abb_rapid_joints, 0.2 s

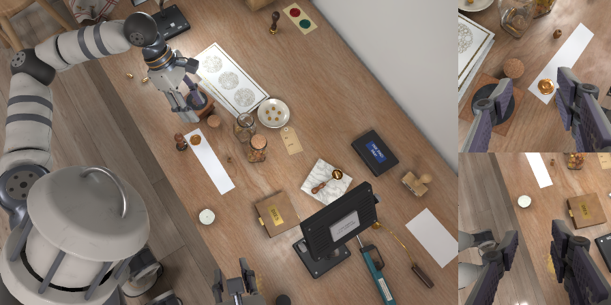R joints 157 68 86 135 126 67 1, 302 -114 971, 20 55 -81, 94 -34 0, 38. L joints 99 73 123 103 111 84 -18, 433 273 865, 16 -52 -84, -77 -60 22, 50. Torso joints 364. Camera 291 -118 1707, 17 27 -95, 85 -53 0
T_ROB_R: MoveAbsJ [156.8,67.5,86.2,134.7,126.3,67.0,1.1], vmax, fine, tool0;
T_ROB_R: g_MoveTo 38.0;
T_ROB_L: MoveAbsJ [99.0,72.5,122.5,102.8,111.3,83.7,-17.7], vmax, fine, tool0;
T_ROB_L: g_MoveTo 50.1;
Set_torso [364.1];

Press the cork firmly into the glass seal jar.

T_ROB_R: MoveAbsJ [156.5,67.6,86.0,134.8,126.2,66.7,1.0], vmax, fine, tool0;
T_ROB_L: MoveAbsJ [99.2,66.2,123.0,102.4,101.5,84.7,-21.3], vmax, fine, tool0;
Set_torso [365.6];
